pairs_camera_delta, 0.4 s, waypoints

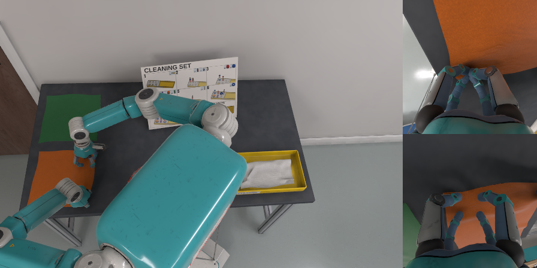R -482 114 1433, -10 63 77, -73 48 -48, 42, tips 0 -28 123, 28 0 123, 0 27 123, -27 0 123. L -475 265 1365, -7 32 94, -65 -73 20, 0, tips 0 4 118, 7 0 120, 0 -7 120, -5 0 119. Base. Camera 2167, 8 -48 -87

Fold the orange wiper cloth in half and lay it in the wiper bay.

R: position x=+0 y=+4 z=-3 rotation rx=+0.5 ry=-0.2 rz=+0.1 grip=+13 thumb thumb_x=+0 thumb_y=-6 thumb_z=+0 index index_x=+7 index_y=+0 index_z=+0 middle middle_x=+0 middle_y=+7 middle_z=+0 ring ring_x=-7 ring_y=+0 ring_z=+0 | L: position x=+0 y=+0 z=+1 rotation rx=+0.2 ry=-0.2 rz=-0.4 thumb thumb_x=+0 thumb_y=-12 thumb_z=-9 index index_x=-23 index_y=+0 index_z=-18 middle middle_x=+0 middle_y=+24 middle_z=-19 ring ring_x=+22 ring_y=+0 ring_z=-17 | base forward=+0 left=+0 turn_left=+0.0
